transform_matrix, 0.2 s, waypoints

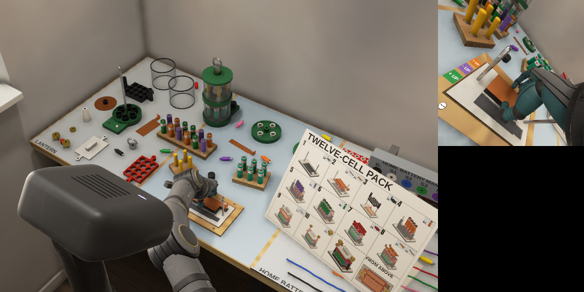R 610 266 838, 0 0 -100, 97 -25 0, 23, tips 14 15 91, 13 62 92, 5 38 53. Base. Camera -320 -98 2029, 68 24 -69, 34 -94 0
matrix: 0.247 0.969 -0.001 0.610 0.969 -0.247 -0.005 0.266 -0.005 0.001 -1.000 0.838; gripper: 0.023; thumb: 0.014 0.015 0.091; index: 0.013 0.062 0.092; middle: 0.005 0.038 0.053
base: 0.000 0.000 0.000

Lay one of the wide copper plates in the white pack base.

matrix: 0.247 0.969 -0.010 0.608 0.969 -0.247 -0.026 0.263 -0.028 -0.003 -1.000 0.832; gripper: 0.008; thumb: 0.014 0.024 0.089; index: 0.015 0.052 0.089
